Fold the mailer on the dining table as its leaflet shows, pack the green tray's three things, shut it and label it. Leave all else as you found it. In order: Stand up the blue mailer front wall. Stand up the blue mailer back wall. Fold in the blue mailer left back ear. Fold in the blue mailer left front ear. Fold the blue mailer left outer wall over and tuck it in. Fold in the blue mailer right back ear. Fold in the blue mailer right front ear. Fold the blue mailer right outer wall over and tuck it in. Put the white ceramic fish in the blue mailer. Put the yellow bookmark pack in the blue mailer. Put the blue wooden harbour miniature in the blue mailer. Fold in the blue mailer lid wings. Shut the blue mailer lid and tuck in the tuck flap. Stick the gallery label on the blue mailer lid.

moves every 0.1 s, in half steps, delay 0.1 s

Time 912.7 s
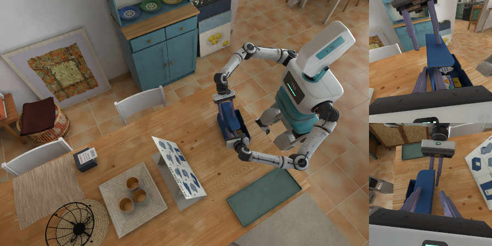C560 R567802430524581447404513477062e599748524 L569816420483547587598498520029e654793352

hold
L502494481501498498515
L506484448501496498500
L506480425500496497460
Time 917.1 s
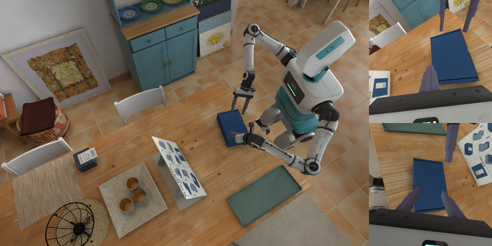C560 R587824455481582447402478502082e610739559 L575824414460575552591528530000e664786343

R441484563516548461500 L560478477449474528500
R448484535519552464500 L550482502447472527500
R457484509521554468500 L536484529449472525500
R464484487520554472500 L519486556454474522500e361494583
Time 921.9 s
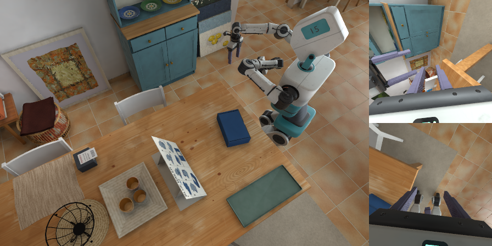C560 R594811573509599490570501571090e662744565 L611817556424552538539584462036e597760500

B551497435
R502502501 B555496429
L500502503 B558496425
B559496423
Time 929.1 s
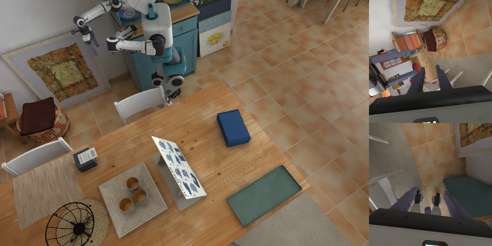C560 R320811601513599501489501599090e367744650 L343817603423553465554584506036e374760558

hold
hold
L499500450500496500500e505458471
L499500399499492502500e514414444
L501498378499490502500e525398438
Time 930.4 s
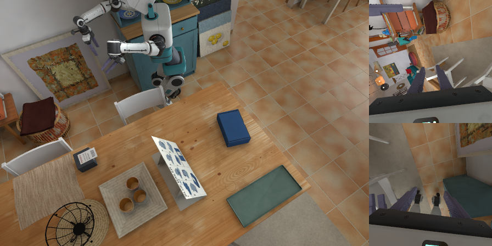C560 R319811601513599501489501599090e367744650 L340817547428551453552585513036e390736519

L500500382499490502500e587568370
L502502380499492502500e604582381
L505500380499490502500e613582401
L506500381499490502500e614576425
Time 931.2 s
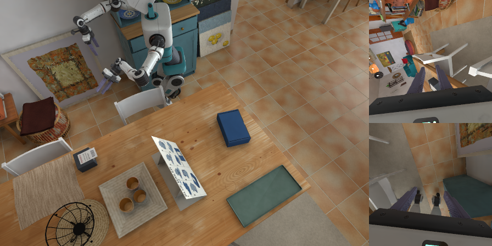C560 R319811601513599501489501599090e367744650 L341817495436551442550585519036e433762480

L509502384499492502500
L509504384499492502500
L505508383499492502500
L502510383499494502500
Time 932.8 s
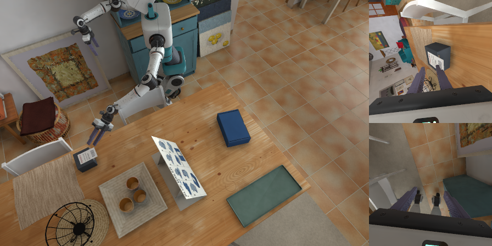C560 R319811601513599501489501599090e367744650 L344826396445548431544586525036e442768478

hold
L502506501
L513526500
L524548499
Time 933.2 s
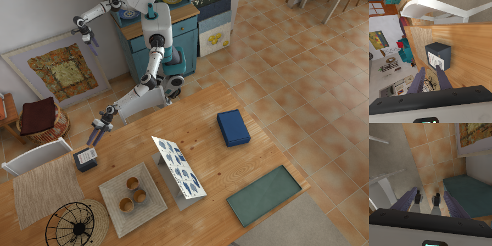C560 R319811601513599501489501599090e367744650 L343826397446547431543586525036e441768478

L527558496
L523554493
L506534487
L489514476
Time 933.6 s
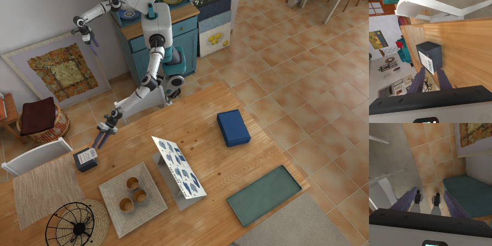C560 R319811601513599501489501599090e367744650 L349837396446547431543587525036e442771479

L479504472e451502509
L479502475500500500464
L485496483
L497500495500500500500
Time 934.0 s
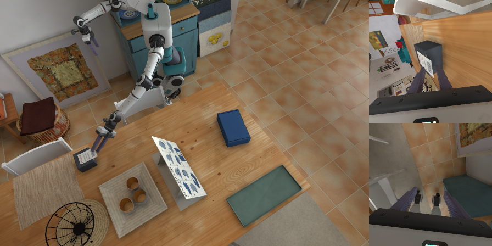C560 R319811601513599501489501599090e367744650 L345839390445547431543587525036e432772480

hold
hold
hold
hold
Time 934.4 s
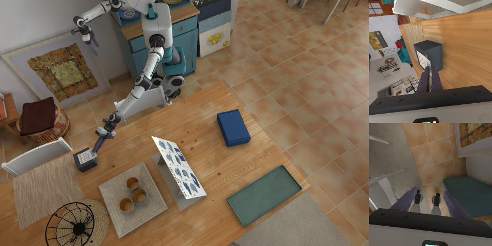C560 R320811601513599501489501599090e367744650 L345838390445547431543587525003e432772480

hold
L500516500
L504494501
L509468505e530480491
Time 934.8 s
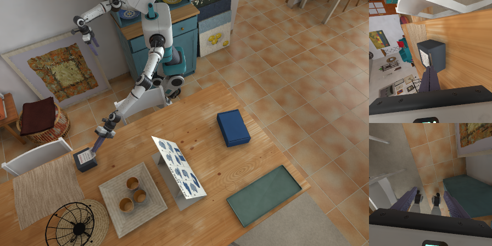C560 R320811601513599501489501599090e367744650 L345837390444546431542588524000e433772480

L514436509503500497500e550476489
L519420515503500497500e558478488
L514422534503502493500
L510430557503504493500
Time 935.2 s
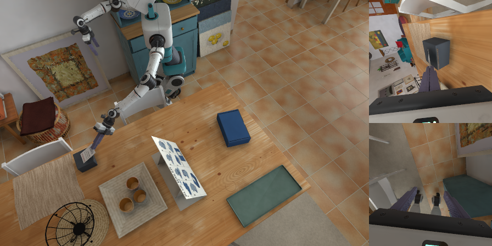C560 R320811601513599501489501599090e367744650 L347826391446548431544586526000e442768478

L504456591504508495500
L499484612501508498500
L494498621500508500500
L495500624500508500500
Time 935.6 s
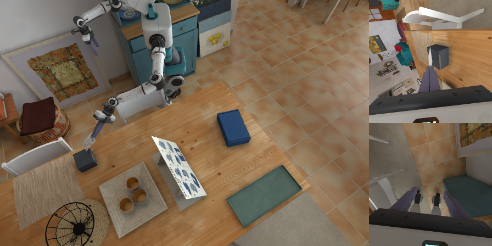C560 R320811601513599501489501599090e367744650 L349816410445552435548584526000e456768478

L495502624500508500500
L493502626500508500500
L493504626500508500500
L495502624502508501500
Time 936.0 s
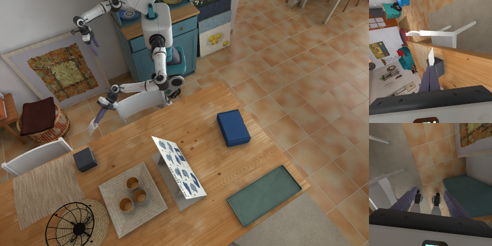C560 R320811601513599501489501599090e367744650 L348816437441552438550584523000e462769479

L492502625502510501500
L488502626500510500500
L480504626500508500500
L475502624502508501500
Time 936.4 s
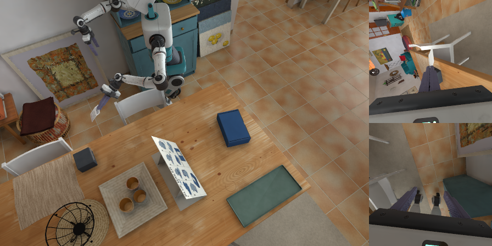C560 R320811601513599501489501599090e367744650 L347816464437552442551584520000e459768478

Re500500500 L476502622503508500500e419482501
L479502622501508498500
L479498622500508500500
L480504623503508500500
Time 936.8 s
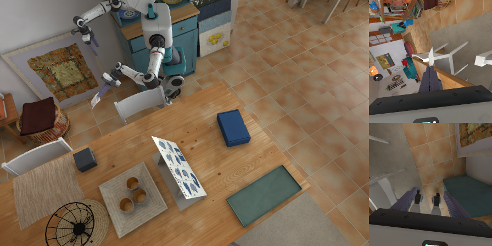C560 R320811601513599501489501599090e367744650 L342816491434552446552584517000e442765478

L483502623502508501500e387484535
L487502624500508500500e384484548
L492502625500508500500e384482560
L495502624501508498500e391488568
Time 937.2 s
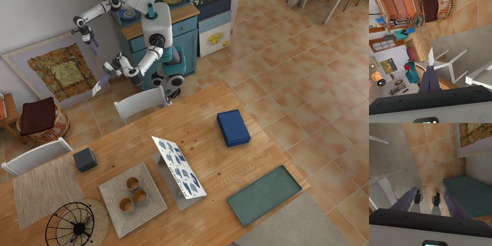C560 R319811601513599501489501599090e367744650 L338816518430552451552584515000e417761486

L496500626503510500500e397494579
L502504625500510500500e404504587
L506502626500508500500e408500603
L512502628503508500500e418474617
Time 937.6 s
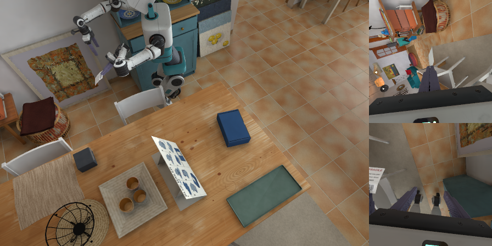C560 R319811601513599501489501599090e367744650 L338817545427552455553584512000e394760503

L514500629503508500500e431446632
L512500628500508500500e447434645
L515500628500510500500e468432654
L515500628501510498500e491430655
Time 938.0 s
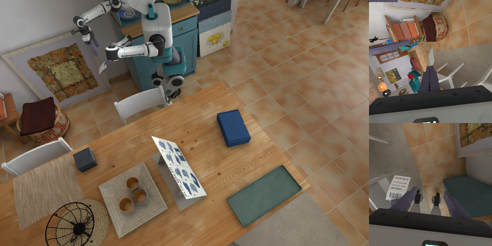C560 R319811601513599501489501599090e367744650 L341817573425552460553584509000e379751532

L509502628501508498500e505444643
L502502618501508498500e509478616
L500502572
L500500526
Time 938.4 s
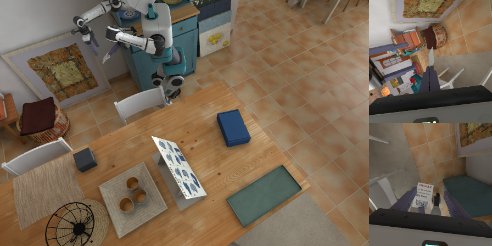C560 R320811601513599501489501599090e367744650 L343817600423552464554584506000e379741563

hold
hold
hold
hold
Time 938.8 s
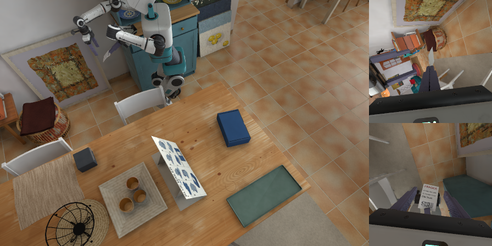C560 R319811601513599501489501599090e367744650 L343817603423553465554584506000e379741565

L500500497
hold
L501500498
hold
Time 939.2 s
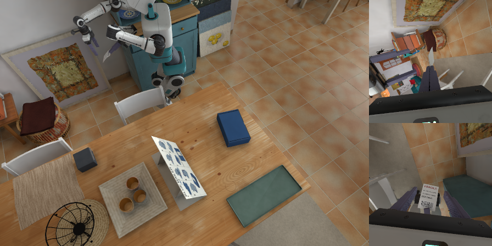C560 R319811601513599501489501599090e367744650 L343817603423553465554584506000e379741565

hold
hold
B497500500
B491500499
B483500498
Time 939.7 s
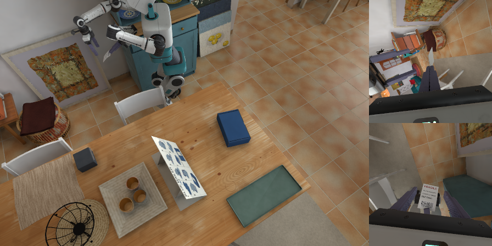C560 R320811601513599501489501599090e367744650 L344817603423553465555584506000e379741565

B474500497
B465500496
B457500496
B450500495
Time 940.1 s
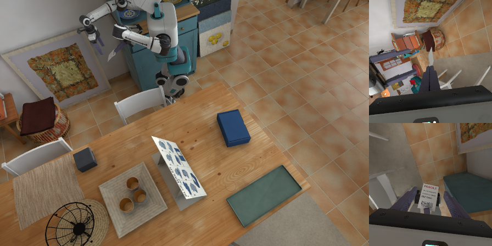C560 R332811604514599501490501600090e378744652 L356817605422553466555584506000e389741567

B444500494
B439501493
B435501493
B432500493
